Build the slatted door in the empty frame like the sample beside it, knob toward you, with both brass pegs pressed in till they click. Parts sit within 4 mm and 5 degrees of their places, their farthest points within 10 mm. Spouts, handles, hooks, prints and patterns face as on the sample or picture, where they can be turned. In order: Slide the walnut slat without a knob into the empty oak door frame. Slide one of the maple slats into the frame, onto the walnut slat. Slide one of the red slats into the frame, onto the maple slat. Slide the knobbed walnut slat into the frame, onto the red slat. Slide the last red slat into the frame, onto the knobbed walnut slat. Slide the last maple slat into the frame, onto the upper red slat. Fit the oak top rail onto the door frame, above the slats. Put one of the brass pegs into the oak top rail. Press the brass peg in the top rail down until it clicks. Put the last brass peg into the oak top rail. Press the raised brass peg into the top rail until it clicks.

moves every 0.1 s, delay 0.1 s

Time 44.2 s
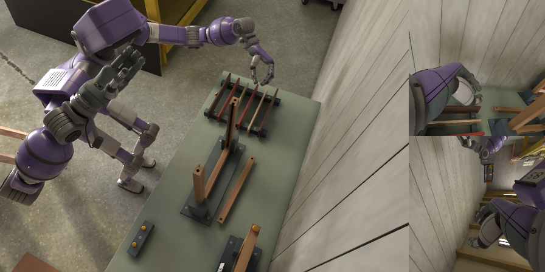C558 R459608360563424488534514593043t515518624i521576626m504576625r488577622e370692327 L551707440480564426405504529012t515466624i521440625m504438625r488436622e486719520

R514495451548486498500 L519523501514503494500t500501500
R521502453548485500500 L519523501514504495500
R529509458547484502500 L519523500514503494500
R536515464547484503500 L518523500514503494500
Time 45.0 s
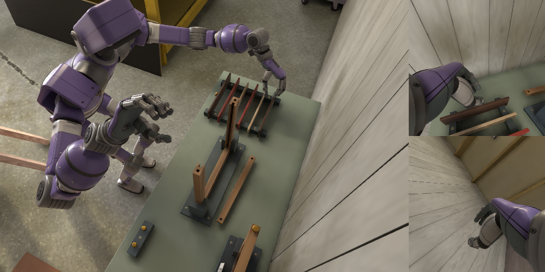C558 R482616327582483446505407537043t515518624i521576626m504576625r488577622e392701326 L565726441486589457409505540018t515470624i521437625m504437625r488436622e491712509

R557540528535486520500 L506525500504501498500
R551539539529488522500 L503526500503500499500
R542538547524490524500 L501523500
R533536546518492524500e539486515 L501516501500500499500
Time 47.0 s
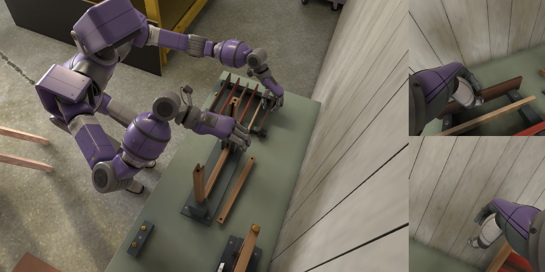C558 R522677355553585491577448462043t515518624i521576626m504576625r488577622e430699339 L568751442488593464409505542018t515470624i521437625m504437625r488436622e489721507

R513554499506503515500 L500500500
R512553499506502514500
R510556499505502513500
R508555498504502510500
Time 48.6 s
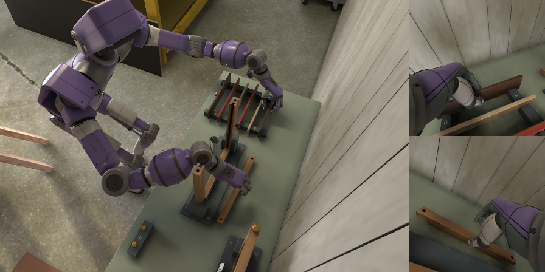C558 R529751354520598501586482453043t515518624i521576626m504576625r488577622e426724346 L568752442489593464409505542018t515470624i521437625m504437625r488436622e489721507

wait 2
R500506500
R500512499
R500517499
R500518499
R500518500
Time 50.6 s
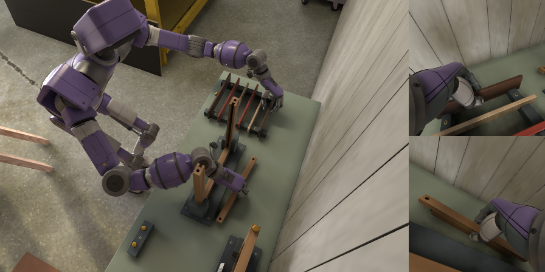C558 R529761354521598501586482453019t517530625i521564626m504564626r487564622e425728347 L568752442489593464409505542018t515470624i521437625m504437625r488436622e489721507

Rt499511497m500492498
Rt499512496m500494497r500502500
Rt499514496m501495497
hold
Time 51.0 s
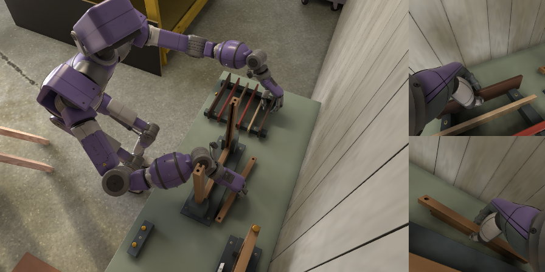C558 R529761354521598501586482453018t516529625i521562626m503561626r487563621e425728347 L568752442489593464409505542018t515470624i521437625m504437625r488436622e489721507

Lt501493500i500506500m500506500r500507500
Lt501491500m500508500
Li500506500
Li500505500
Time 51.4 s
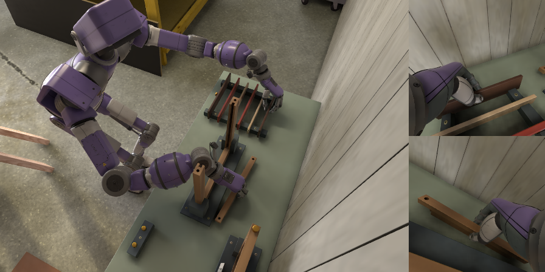C558 R529761354520598501586482453018t516529625i522562626m504561625r487564621e425728347 L568752442489593464409505542006t516463625i521442625m504442626r488442622e489721507

Lt500495499i500506499m500503499
Lt500493498i500506499m500504498
Lt500490497i500507499m500505498
Lt500488496i499508498m500505498
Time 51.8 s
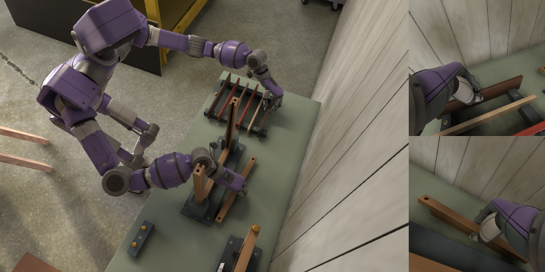C558 R529761354520598501586482453018t516529625i522562626m504561625r487564621e425728347 L568752442489593464409505542004t516463625i522444626m504444626r488443622e489721507

Lt500486495i499509496
Lt500484494i499505498m501505497
hold
hold
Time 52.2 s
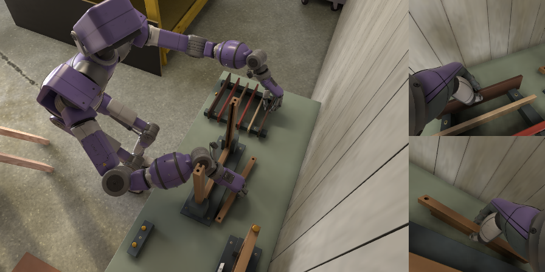C558 R529761354520598501586482453018t516529625i522562626m504561625r487564621e425728347 L568752442489593464409505542003t515462625i521444626m504444625r488443622e489721507

R500494500 L500493500
R500484500 L500484500
R501468499 L500471500
R500455499e507480493 L499463500
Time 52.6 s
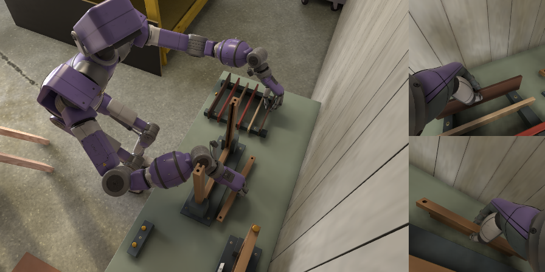C558 R529757354520598501586483453018t516529625i522562626m504562625r487564621e425727347 L568748442489593464409505542003t515461624i521443627m504443625r488442622e489720507

R500446500e509476492 L498453500
R500441500e512474494 L496445499e509474503
R500441500e513475497 L493442499
R500442500e515473499 L491443499
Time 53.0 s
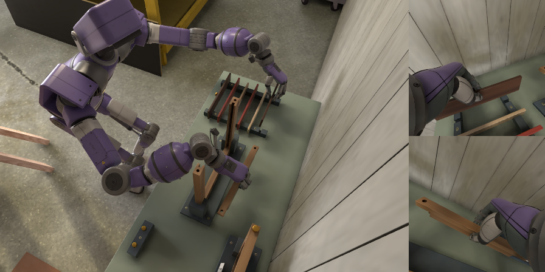C558 R529735354521598501586482453018t516529625i522562626m504562625r487564621e429718344 L567728442489593464409505542003t515461624i521443627m504443625r488442622e492712508

R500441500e515471500 L490442498
R500442500e515470501 L490443498
R499443500 L489444498
R498441499500499500500 L489443498
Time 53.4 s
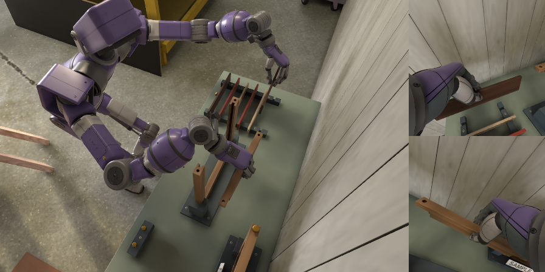C558 R529712354520598501586482453018t516529625i522562626m504562625r487564621e434707344 L563705441489593464409505542003t515461624i521443627m504443625r488442622e495701507

R495442495500498500500 L489442498
R491444490500497500500 L489443497
R485448483501495499500 L487444495
R478451477501493498500 L485444492
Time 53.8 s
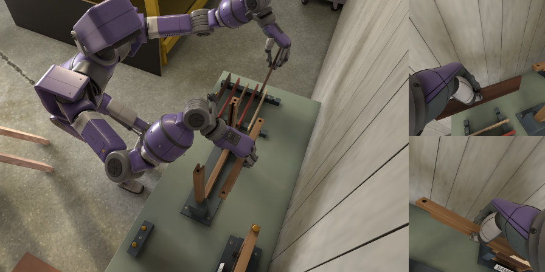C558 R527688351520598502588483456018t516529625i522562626m504562625r487564621e439694345 L559682440488593464409505542003t515461624i521443627m504443625r488442622e496688503

R471460470502491498500 L482448485
R467469465502490498500 L478454478500500499500
R463479461502488498500e471493480 L474468468
R461486459502487498500e468496480 L471482459499500499500
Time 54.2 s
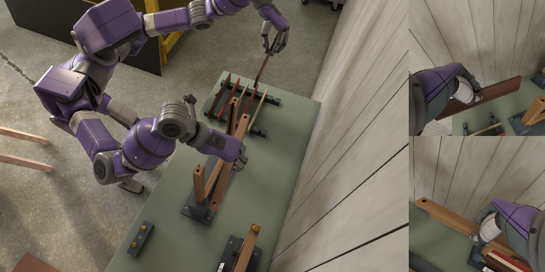C558 R515673339522597507593481467018t516529625i522562626m504562625r487564621e433687340 L551661433489593464409506542003t515461624i521443627m504443625r488442622e495673496

R460492458502487498500 L470495454
R459495457502487497500 L469499452499500499500e499500478
R460499459502487497500 L469501452e497500478
R459501460502487498500 L469501452499501499500e496496479
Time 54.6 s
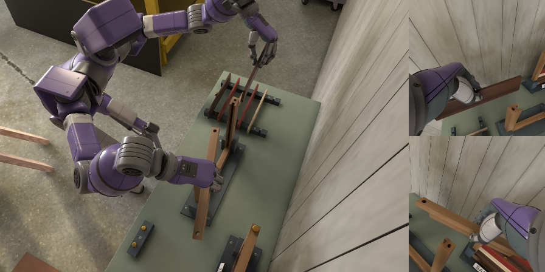C558 R498670322524596514596478485018t516529625i522562626m504562625r487564621e420686333 L538659414490593463409507542003t515461624i521443627m504443625r488442622e494671487

R457504461502488499500 L469501451e494492478
R455508462502488498500 L468501451e492491475
R455515468502490498500 L468500452499500499500e491491470
R455521473502492499500 L469500453499500498500
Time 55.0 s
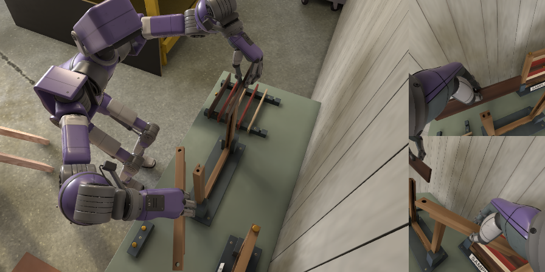C558 R480672307524595522597475501018t516529625i522562626m504562625r487564621e410686329 L525659394491592463410508543003t515461624i521443627m504443625r488442622e492669477

R456529481501494500500 L470501454
R458535489500496500500 L471503455e485491470
R465534496500498500500 L476505463e487489480
R472529500e452512499 L482506473499500499500e492490489
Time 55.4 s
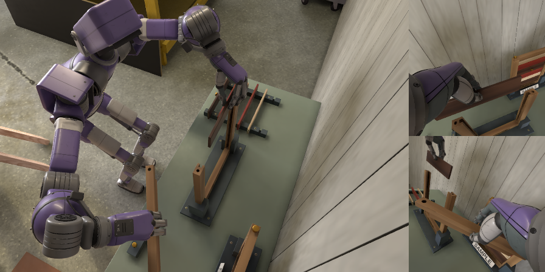C558 R463685300524594524596474508018t516529625i522562626m504562625r487564621e395692326 L513660375492592462410510543003t515461624i521443627m504443625r488442622e487666464

R478524502e455503502 L488509481e495493495
R482520502 L492512488e499497500
R487515501 L496512494e501498504
Re487499502 L499508498
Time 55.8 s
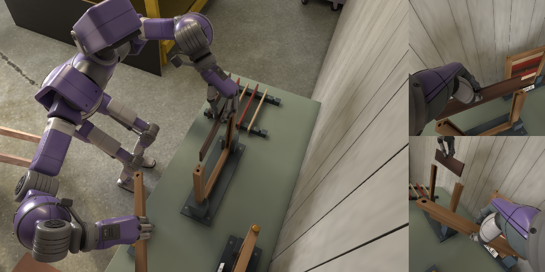C558 R454694300524594524596474508018t516529625i522562626m504562625r487564621e377695326 L508664368493592462410511542003t515461624i521443627m504443625r488442622e484663461

R498503501
hold
hold
hold
hold
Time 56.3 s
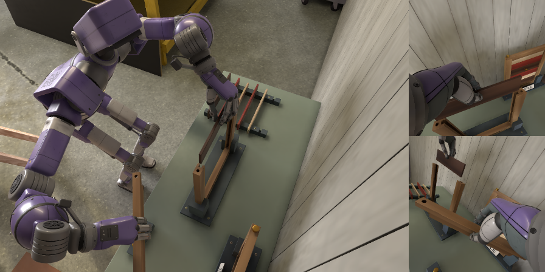C558 R453695300523594525596474508018t516529625i522562626m504562625r487564621e374695327 L508666368493592461410511543003t515461624i521443627m504443625r488442622e484662462

L501500501
hold
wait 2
L499505501499500499500
L499511501497500499500
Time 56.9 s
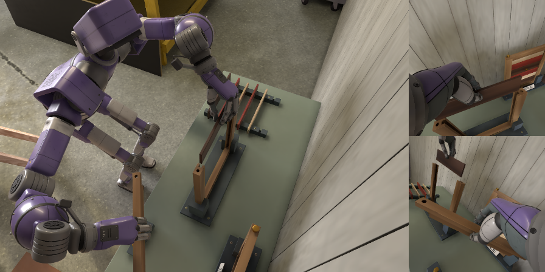C558 R453695300523594525596474508018t516529625i522562626m504562625r487564621e374695327 L509666368493592461410511543003t515461624i521443627m504443625r488442622e484663462

L499512501497501499500
L499508501
L499505501499500500500
L499505500
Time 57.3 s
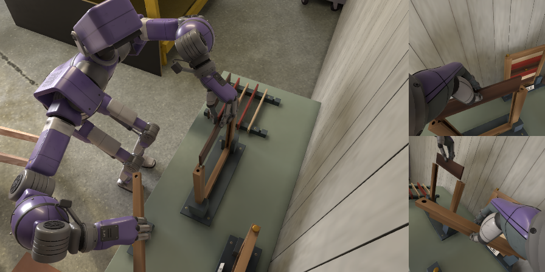C558 R453695300523594525596474508018t516529625i522562626m504562625r487564621e374695327 L508670368494591459411514543003t515461624i521443627m504443625r488442622e487666465

L500506500
L500506500
hold
hold
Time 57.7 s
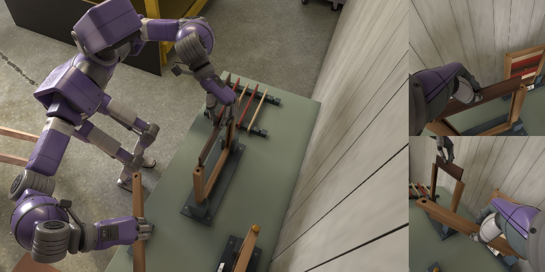C558 R453695300523594525596474508018t516529625i522562626m504562625r487564621e374695327 L508672368494591458410513542003t515461624i521443627m504443625r488442622e488668466

hold
L500506501
L500515501
L501528500
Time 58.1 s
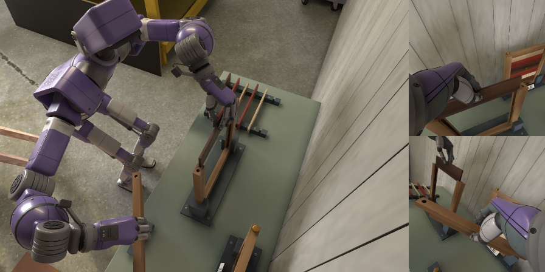C558 R453695300523594525596474508018t516529625i522562626m504562625r487564621e374695327 L508674368494591458410514542003t515461624i521443627m504443625r488442622e488669466

L500537500
L500545500e508526509
L500547500e507526510
L500549500e506527510
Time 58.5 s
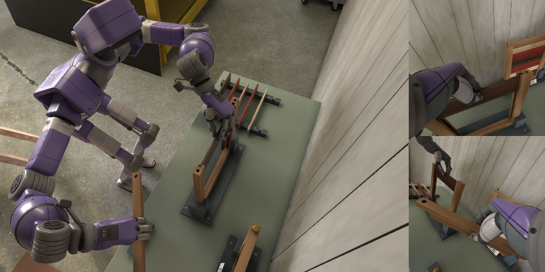C558 R453695300523594525596474508018t516529625i522562626m504562625r487564621e374695327 L508690368494591458410514542003t515461624i521443627m504443625r488442622e491678469

L500549500500500500500e504529507
L500548500e503527508
L499548500
L500550501
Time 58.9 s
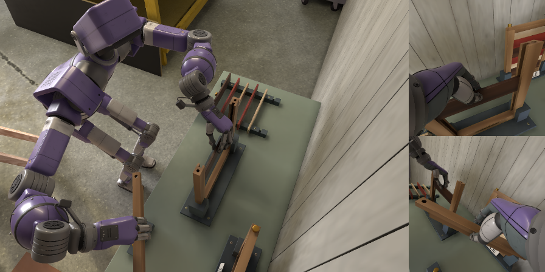C558 R453695300523594525596474508018t516529625i522562626m504562625r487564621e374695327 L508710368494591458410514542003t515461624i521443627m504443625r488442622e493689472

L500548500
L500548500
L500548500e497525504
L500541500e497520504
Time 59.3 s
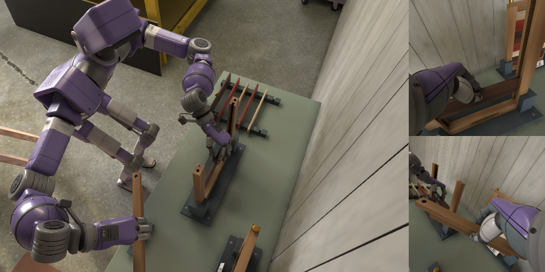C558 R453695300523594525596474508018t516529625i522562626m504562625r487564621e374695327 L508730368494591458411514542003t515461624i521443627m504443625r488442622e493701474

L500532501e497516503
L500520500e497511502
L500512500e498507501
L500506500e499503500
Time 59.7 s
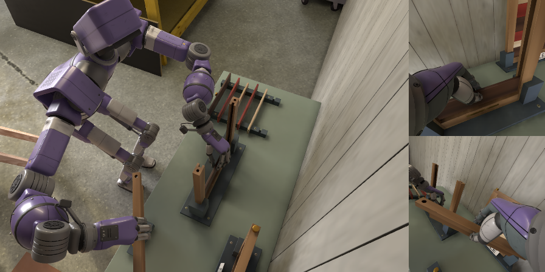C558 R453695300523594525596474508018t516529625i522562626m504562625r487564621e374695327 L508742368494590458410514542003t515461624i521443627m504443625r488442622e491708475

hold
hold
L500500500
Lt498499500i500505498m500501500
L500501500t499500500i500502500
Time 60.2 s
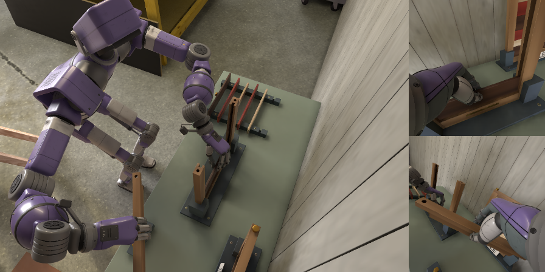C558 R453695300523594525596474508018t516529625i522562626m504562625r487564621e374695327 L508743368494591458410514542003t515461624i521443627m504443625r488442622e491708475

Lt500500499i500499500m500499500r500499500
Lt500500499i500498500r500498500
L500499500t500501500i500498500m500498500r500497500
L500492500t500502500i500497500m500497500r500497500
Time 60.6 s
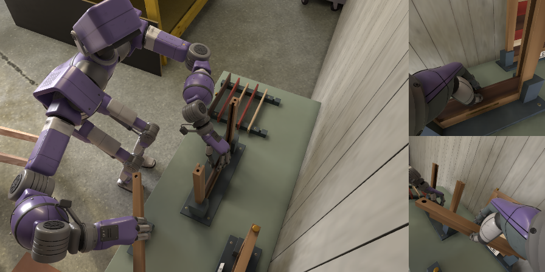C558 R453695300523594525596474508018t516529625i522562626m504562625r487564621e374695327 L508743368494591458410514542007t515463624i521441627m504442626r488441622e491709475

L499485500t500505500i500494499m500495499r500495500
L495480504t500505500m500495500
L488480509t500504500i500497499m500497500
L477485519e505495515
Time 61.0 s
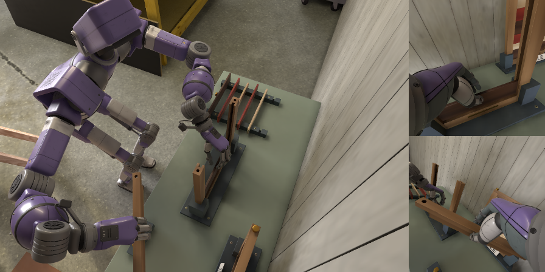C558 R453695300523594525596474508018t516529625i522562626m504562625r487564621e374695327 L507737369494591458410514542017t515468624i521436626m504437625r488436622e492707475

L468493528t500501500i500501500e505499522
L468498539e505502530
L475499545501500501500e504502536
L491500551502500502500e504499545
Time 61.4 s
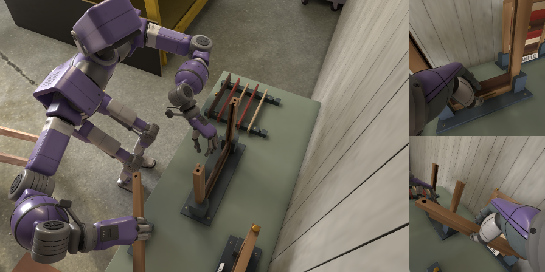C558 R453695300523594525596474508018t516529625i522562626m504562625r487564621e374695327 L495734382495590458410514542018t515469624i521436626m504436625r487436622e494706484

L508499553503500502500
L519499553504500503500
L524498552504500503500
L526498550503500503500e491489552
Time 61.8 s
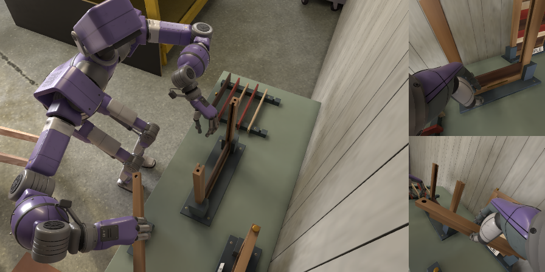C558 R453695300523594525596474508018t516529625i522562626m504562625r487564621e374695327 L498733403492592461410510542018t515469624i521436626m504436625r487436622e494705503

L529498549503500502500e489487550
L533499544
L539501539502500501500
L545502535
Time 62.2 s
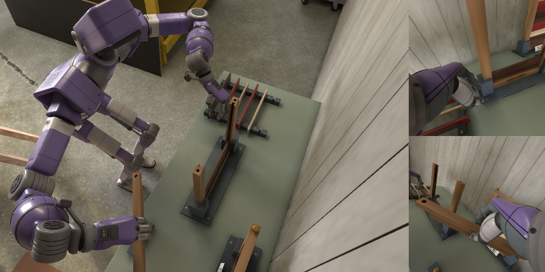C558 R453695300523594525596474508018t516529625i522562626m504562625r487564621e374695327 L511733422490593464410507543018t515469624i521436626m504436625r487436622e490701523

L548502529501500501500
L550503526
L550503524e498494505
L551504524
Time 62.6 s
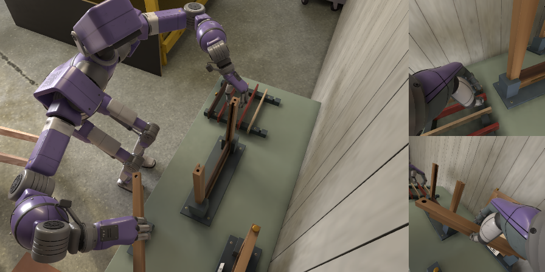C558 R453695300523594525596474508018t516529625i522562626m504562625r487564621e374695327 L531734434488593465410505543018t515469624i521436626m504436625r487436622e487700531

L551505524
L548512523
L545519521
L531530514
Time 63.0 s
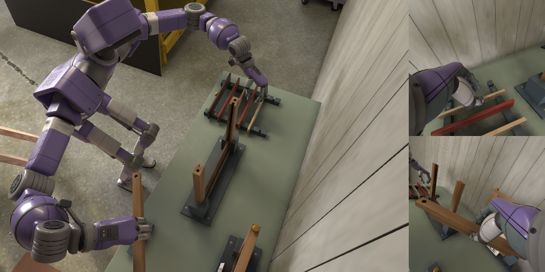C558 R453695300523594525596474508018t516529625i522562626m504562625r487564621e374695327 L551737444488593465410505543018t515469624i521436626m504436625r487436622e487699530

L517538508
L507538504
L502531501
L500523500
